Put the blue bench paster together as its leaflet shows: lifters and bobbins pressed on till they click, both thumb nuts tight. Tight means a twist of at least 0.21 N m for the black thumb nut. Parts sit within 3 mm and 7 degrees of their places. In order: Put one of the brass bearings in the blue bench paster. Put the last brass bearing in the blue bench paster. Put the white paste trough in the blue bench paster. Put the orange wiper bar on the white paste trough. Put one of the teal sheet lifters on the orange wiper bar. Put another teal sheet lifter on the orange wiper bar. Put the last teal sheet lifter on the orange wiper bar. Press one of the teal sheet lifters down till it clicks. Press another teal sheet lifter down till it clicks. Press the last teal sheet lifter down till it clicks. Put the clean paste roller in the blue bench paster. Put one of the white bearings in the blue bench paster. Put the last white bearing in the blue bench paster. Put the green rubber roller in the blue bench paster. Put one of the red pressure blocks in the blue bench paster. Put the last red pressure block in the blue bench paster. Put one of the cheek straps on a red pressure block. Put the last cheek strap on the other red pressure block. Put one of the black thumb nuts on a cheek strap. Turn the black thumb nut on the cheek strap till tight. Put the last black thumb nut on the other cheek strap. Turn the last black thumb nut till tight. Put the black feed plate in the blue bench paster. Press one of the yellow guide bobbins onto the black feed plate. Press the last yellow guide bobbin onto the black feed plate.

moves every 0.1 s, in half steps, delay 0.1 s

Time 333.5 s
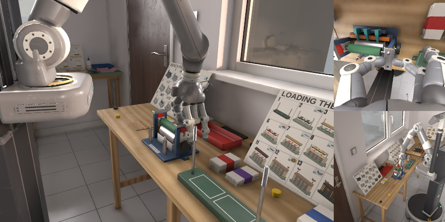C518 R516583454492598515549517415014t500479658i530595676m500516659r470595676e470431430

hold
hold
Rt500505497m500494497
Rt500500501m500499500
Rt500498500m500501500
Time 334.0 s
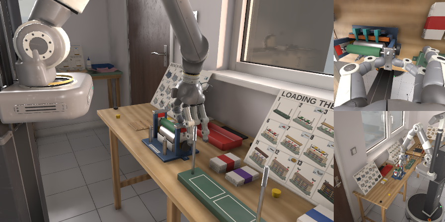C518 R516584454492598515549517415015t500478658i530595676m500516659r470595676e471432430

Rt500497500m500503500
Rt500495500m500505500
R500498500t500492500i500508496m500509501r500509496
R500482500t500494500i500517491m500509501r500519490
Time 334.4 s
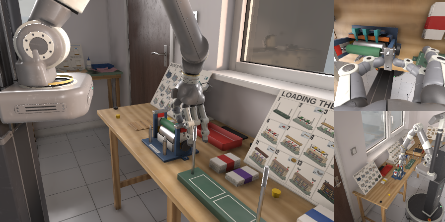C518 R516584454492598515549517415021t500475658i530595676m500519659r470595676e471432430

R500464500i500517491r500520488
R502456500498496500500i500516489r500516489
R508460502498490500500i500514490r500513490
R517480508498480500500i500511491r500509493
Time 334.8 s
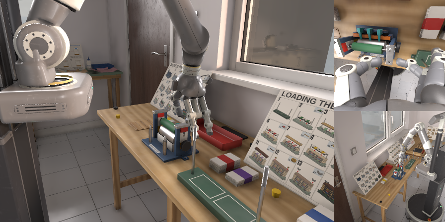C518 R516576454492599515551516416034t500470658i530614665m500527660r470616664e466428430

R524498512498468498500t500498500m500502500r500506495
R530508513498458498500i500503497
R536510514498452498500
R538512515497448497500i500501499r500501499
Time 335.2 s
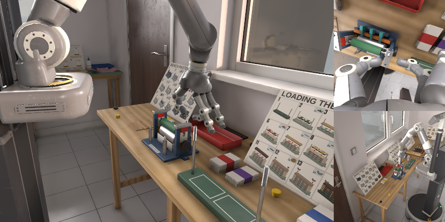C518 R522576456490599511572515432037t500469658i530623658m500529660r470624658e468430431

R539512517497446495500
R541512517497444495500
R542512515497444495500
R541514517499446496500
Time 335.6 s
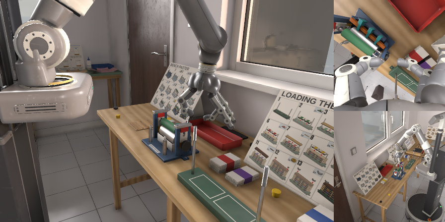C518 R531578460490599504594511469038t500468658i530624657m500529660r470624657e475435433

R539512517499446496500
R540512515497444493500
R540512515499444494500
R539512517499444494500
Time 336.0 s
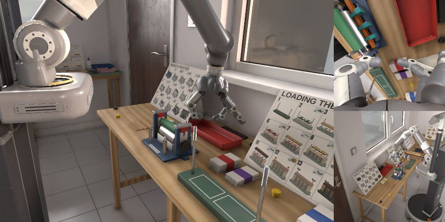C518 R540581463493600499599507512038t500468658i530624657m500529660r470624657e481441435

R540514515499444494500
R539512517501444494500
R542512515501446494500
R542512515501446494500
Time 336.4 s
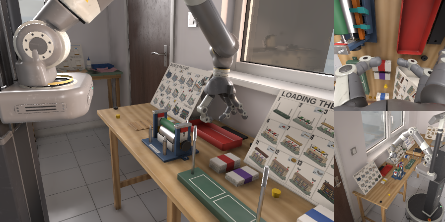C518 R549584467497600497585504553038t500468658i530624657m500529660r470624657e487447435

R540514515503444497500
R540514515503444497500
R540512515503444495500
R540512515505444495500
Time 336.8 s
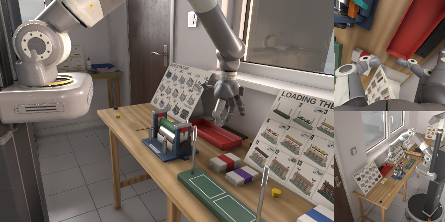C518 R558587470501600498554501584038t500468658i530624657m500529660r470624657e493453433

R540512513505446495500e528532476
R542512514505446495500
R540512515505444495500
R538512515503446497500
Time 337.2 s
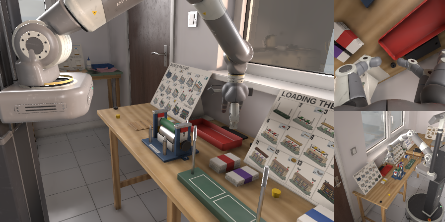C518 R567590474504600503513497599038t500468658i530624657m500529660r470624657e499460429

R536512512503452497500
R532510511505458497500
R528510510505464497500
R528518512503474497500
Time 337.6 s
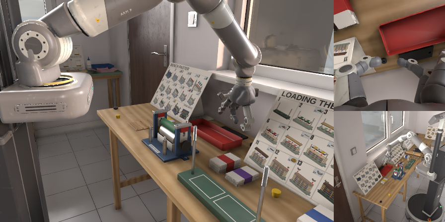C518 R575592477504600507477494597038t500468658i530624657m500529660r470624657e503468426

R532528513500484498500
R538536513500492498500
R544540506
R547538492
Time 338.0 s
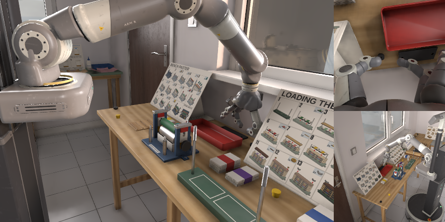C518 R584600479504600508466494594038t500468658i530624657m500529660r470624657e509482429

R545530481
R533520483
R519512488
R510506494
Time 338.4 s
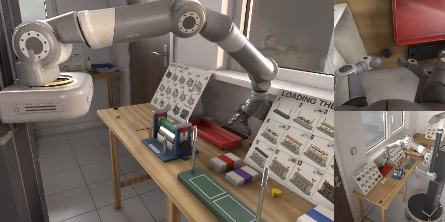C518 R592605476504600508466494594038t500468658i530624657m500529660r470624657e511491429

R504502499500500500500
R502500500
hold
hold
R500514502500498500500
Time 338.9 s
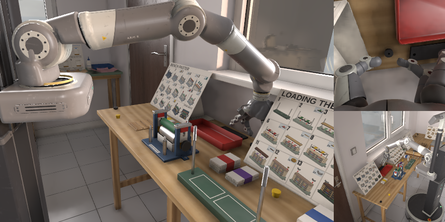C518 R592606476504600508466494594038t500468658i530624657m500529660r470624657e511493429

R498530502
R498538502500498500500
R498538500500498498500
R498532500
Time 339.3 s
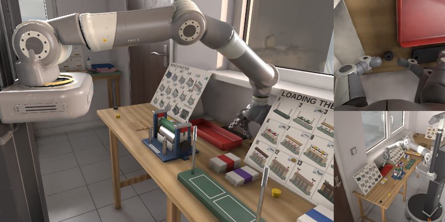C518 R592612476504600508464494593038t500468658i530624657m500529660r470624657e512498430

R500522500t500505500m500496500
R500510500t500512500m500488500
Rt500503500i500499501m500496499r500499501
Rt500506498i500495505m500491495r500494505
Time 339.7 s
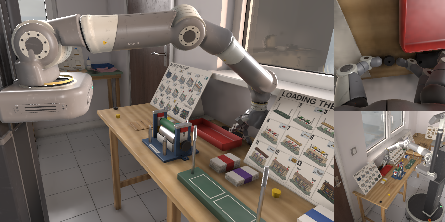C518 R592615476505600508464494593030t500472657i530624657m500525660r470624657e512499430

Rt500508497i500493506m500487492r500493506
R499504504t500509497i500493506m500485493r500492506
Rt500509497i500492506r500492506
R500504498t500509497i500492506m500486495r500492506
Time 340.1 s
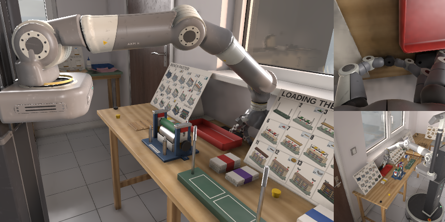C518 R592616476504600509464493593022t500476656i530621660m500521658r470618662e512499430

R501504496498500500500t500510496i500492506r500492505
Ri500492506m500485494r500492505
Rt500510496i500492506r500492505
R499498496i500492506m500484493r500492505
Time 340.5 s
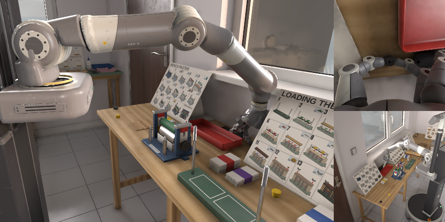C518 R592615477504599510464492593021t500477657i530618662m500521659r470613666e512500430

R498488498
R500478498i500492505r500492505
R500472500t500508497i500492505m500486494r500492505
R500474500t500505498i500492505m500491497r500492504
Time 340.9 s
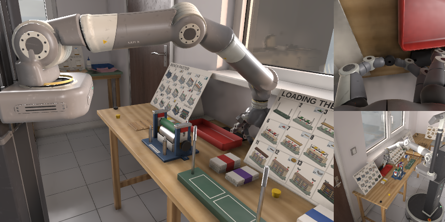C518 R592613476504600509464493593021t500477657i530611668m500521659r470606670e512497430

R500480500t500504499i500492505m500493498r500491504
Ri500492505m500493497r500493503
R500498500i500493504
hold
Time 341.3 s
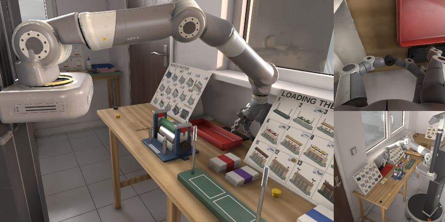C518 R592609476504600508464494593022t500477657i530602673m500522661r470596675e511494430

hold
R485490503500512500500
R472480508500526500500
R463468508500532500500t500505497m500491496
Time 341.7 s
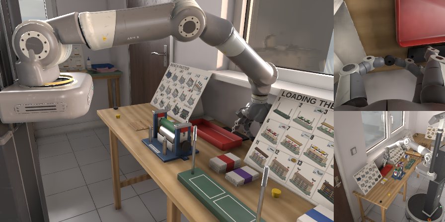C518 R591608476504600508467494594022t500476658i530598676m500522660r470594676e511492430

R457464507500530502500t500506497m500490495
R454458494500520502500t500507496m500488494
R453452481500508500500t500508496m500486493e478430472
R450450475500498500500t500509496m500485493
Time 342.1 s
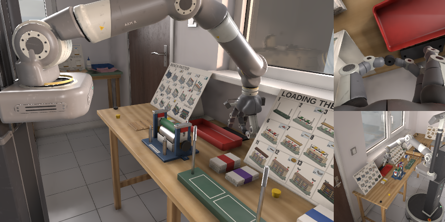C518 R580599477506600507488494599022t500477657i530598676m500522660r470594676e505473427

R442454475502488502500t500510496m500483492
R423458477502478502500
R408462473500470500500
R402464472502466500500
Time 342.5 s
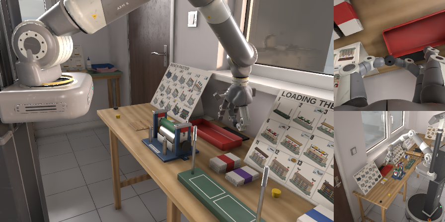C518 R568590472506599508480493598021t500477657i530598676m500521660r470594676e500461421

R400466469502464500500
R400468469502464500500
R400468471502466502500
R404468472502468502500
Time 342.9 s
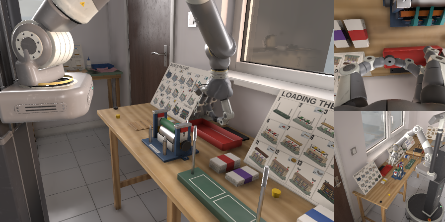C518 R543581464505599511452493587021t500477657i530598676m500521660r470594676e485442409

R412472474500468502500
R425478477500472502500
R440486483502478502500
R463500490502486502500
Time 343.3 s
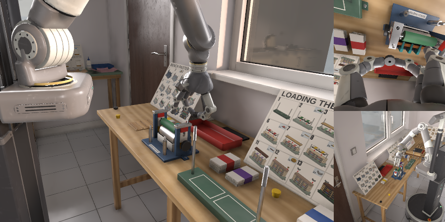C518 R526576459503599512435493576021t500477657i530598676m500521660r470594676e476435404

R485510495
R496508499500498502500t500509496m500485493
R498502500t500506498i500499500m500491497r500499501
R498500500t500504498m500493497
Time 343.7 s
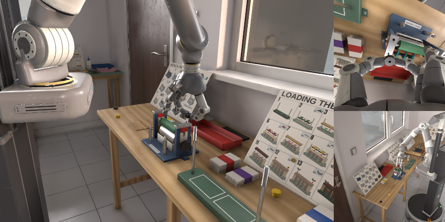C518 R521577458501599513430492571021t500477657i530598676m500521660r470594676e474434403

Rm500492497
Ri500498500r500501500
hold
hold
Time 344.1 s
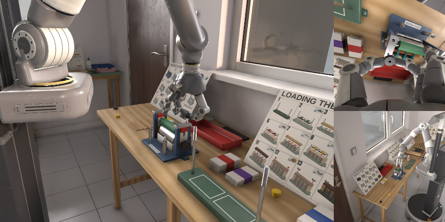C518 R520577458501599513430492571022t500477657i530594676m500522661r470595677e474434403

R502506500
R504512501
R504516501
R500516500
R500514500
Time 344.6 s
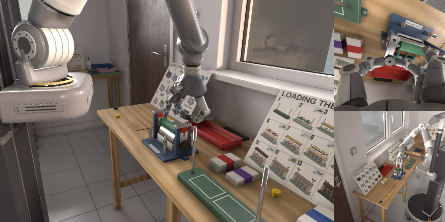C518 R521579458501599512430492571022t500477657i530594676m500522661r470595677e476435403

R500510500
R500506500
Rt500505498m500490495
Rt500506498m500488495
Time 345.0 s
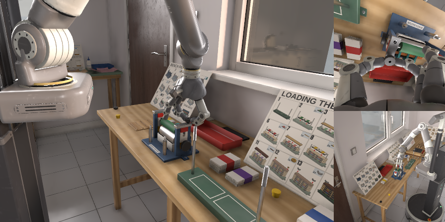C518 R521581458501599513430492571021t500477656i530594676m500522660r470595677e477436404

Rt500507498m500486494
R500502500502502500500t500508497m500485493
R500502500502512500500
R500502500500522500500t500506498m500489495
R500502500500518500500t500502500m500496499
Rt500499500m500501500
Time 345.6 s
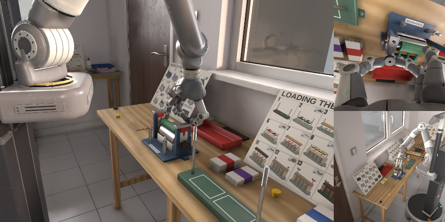C518 R521581458502599513437491577021t500478656i530594676m500521660r470595677e477435405

Rt500498500m500502500
R500502502498500500500t500496500m500503500
R498502502491500502500t500495501m500504500
R498502500485500505500t500492502i500514493m500506500r500514492
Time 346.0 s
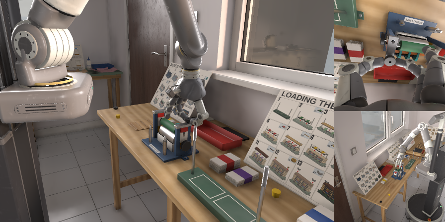C518 R521582458503599512439492579025t500475657i530594676m500524660r470595677e476435406

R498502500483500504500t500494501i500520489m500504500r500517491
R498500500485500503500t500506501i500528482m500495500r500528481
Rt500508500m500488500
Rt500507500r500512490
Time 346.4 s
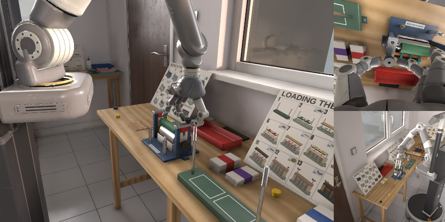C518 R520582457500600501439499580035t500470658i530613666m500528660r470613667e477435412

Rt500499500m500494500
Rt500501499i500499500m500496497r500499500
Rt500504497i500496503m500492495r500494505
Rt500507496i500493506m500489493r500493506
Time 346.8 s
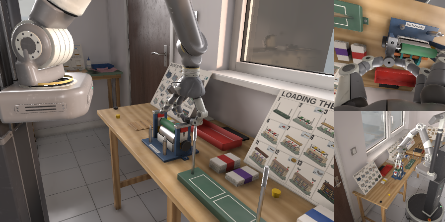C518 R520582457500600500439499580024t500474659i530624658m500521661r470624658e477435413

R500500500500508500500i500492506r500492506
R500500500500544500500t500507497i500492506m500488494r500492506
R500498500500582500500i500492506r500492506
R498498500500600500500i500492505r500492505
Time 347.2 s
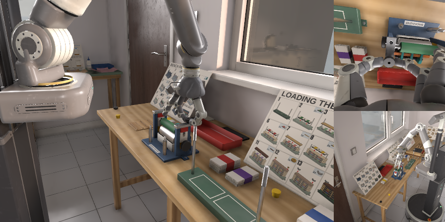C518 R520582457500600500452500588022t500475657i530615665m500521660r470615665e477435415

R498498500500604500500t500507497i500492505r500492505
R498498500500602500500i500492505m500489495r500492505
R498498502500602500500i500492505r500492505
R498498502500602500500i500492505r500492504
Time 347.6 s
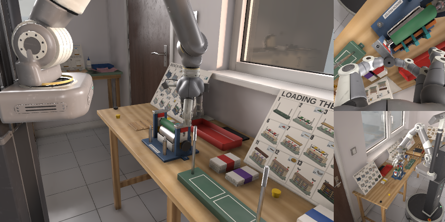C518 R521582457500600500529500596022t500475657i530606670m500520660r470606671e474433422

R497498503500602500500
R497498503500602500500i500496502r500495502
R497498503500602500500
R499498504500602500500
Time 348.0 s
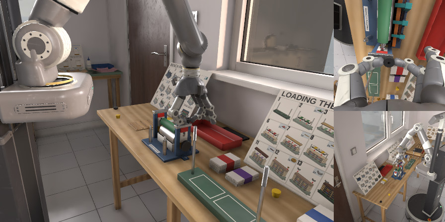C518 R520582457500600500589500545022t500475658i530598675m500520660r470597675e471432429

R499498506500602500500i500498500r500498501
R499498506500602500500e490500528
R499498506500600500500
R500498502498602500500
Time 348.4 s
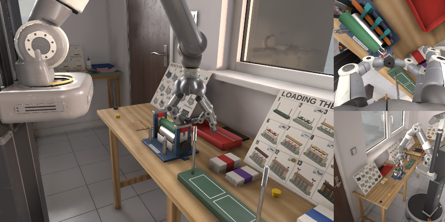C518 R520582457500600501595500468021t500476657i530595676m500520660r470595676e469431435

R500498502498602500500
R500498502500602500500
R500498502500602500500
R500500502500602500500
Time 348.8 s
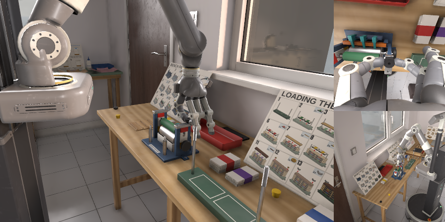C518 R520582457500600500543500410021t500476657i530595676m500521660r470595676e466432443

R500500502500602500500
R500498502500602500500
R500498502500602500500
R499498504500602500500
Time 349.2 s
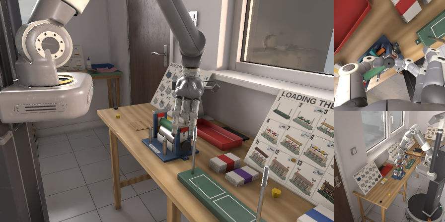C518 R520582457500600501465501406021t500476657i530595676m500521660r470595676e463433451

R502500502498596500500t500504498i500499501m500491496e486510534
R502500502498558500500t500501500i500499500m500497499
R502498502500512500500t500499500i500500499m500501500
R502498502500458500500t500497500i500501500m500502500
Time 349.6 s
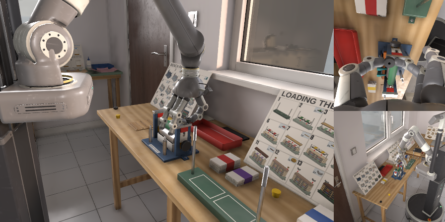C518 R520582457500600500415500448022t500476657i530595676m500521660r470595676e460434457

R500500502500414500500t500496500i500501500m500502500
R500500500500398500500t500495500m500503499
R500500498500396500500t500495500i500514493m500505499r500514492
R500500500500396502500i500520489r500517491
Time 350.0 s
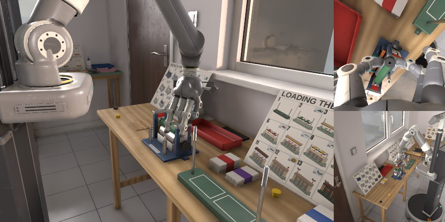C518 R520582457500600500453500412029t500473657i530596676m500525661r470595676e462433452

R500500500500398500500i500519488m500503500r500517490
R500500500500398500500i500514490r500515490
R498500500500398500500t500499501i500510492r500513490
R500500500502400500500i500508494r500510492
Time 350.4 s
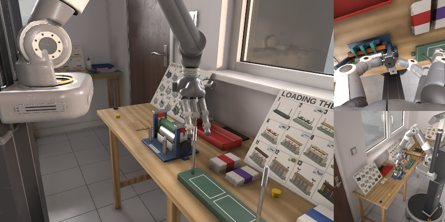C518 R520582457500600500532500405036t500470657i530616664m500529660r470614666e465432444

R500500500502398502500r500506495
R500500500500398500500i500502498
R500500500500400500500
R500498500500398500500i500503498
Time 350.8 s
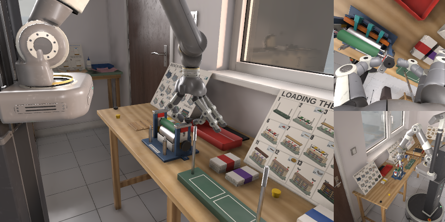C518 R520582457500600500590500457037t500469658i530623659m500529660r470624657e468431437

R500500498500398500500
R500500498500400500500i500502498
R498500500500400500500
R498500500500398502500
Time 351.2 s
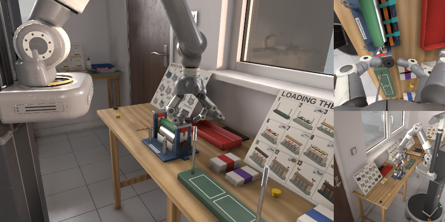C518 R520582457500600500594500535037t500469658i530624657m500529660r470624657e471432430

R500500500500398502500
R502500500500400500500
R500500500502400500500
R498500500500398500500
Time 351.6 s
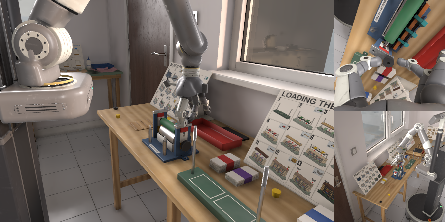C518 R520582457500600500540500591037t500469658i530625657m500529660r470624657e473433423

R500500498500398500500
R500500500500398500500e517512461
R502500500500398500500
R500500498500400500500
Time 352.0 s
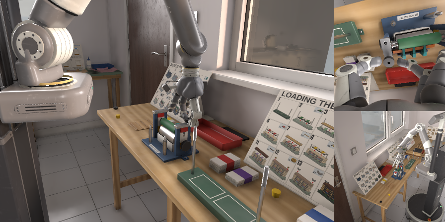C518 R520582457500600500462500593037t500469658i530624657m500529660r470624657e476435415

R500500500500400500500
R500500500500398500500
R500500500500406500500t500504500m500496500
R500500500500444500500t500512500m500488500
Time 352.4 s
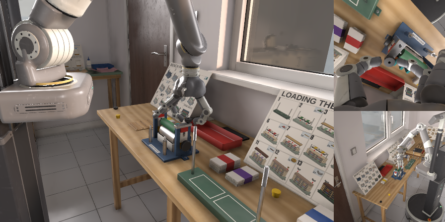C518 R520582457500600500407500537037t500469658i530624657m500529660r470624657e479437408

R500500502500482500500m500488500
Rt500501499i500499501m500498499r500499501
Rt500500498i500494505m500496497r500494505
R500502500t500503496i500493506m500492494r500493506
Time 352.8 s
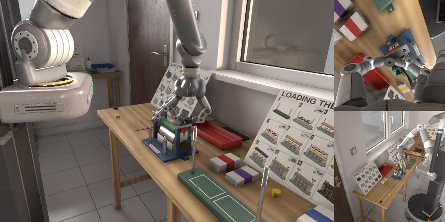C518 R520582457500600500401500512023t500476659i530624657m500522661r470624657e480438406

Rt500505497i500492506m500491495r500492506
R500500500500508500500t500507498i500492506m500489496r500492506
R500498500500544500500t500506498i500492506r500492506
R500498500500584500500i500492505r500492505
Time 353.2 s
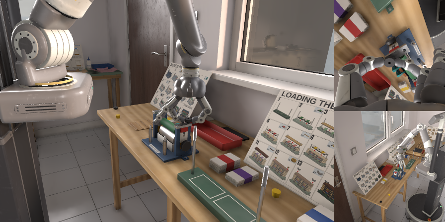C518 R520582457500600500401500515022t500476657i530616664m500521659r470615664e480438406

R500498500500600500500t500507498i500492505m500489496r500492505
R500498500500602500500i500492505r500492505
R500500500500602500500t500507497i500492505r500492505
R500500500500602500500i500492505r500492505
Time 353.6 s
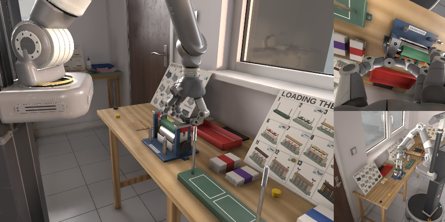C518 R520582457500600500436500577021t500477658i530606670m500521660r470606670e478436413

R500500500500602500500
R500500502500602500500
R500500502500602500500
R500500502500602500500
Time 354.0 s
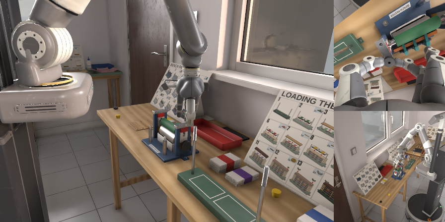C518 R520582457500600500511500599021t500476658i530599675m500520660r470599675e475433420

R500500502500602500500
R499500504500602500500
R499500504500602500500
R499500504500600500500
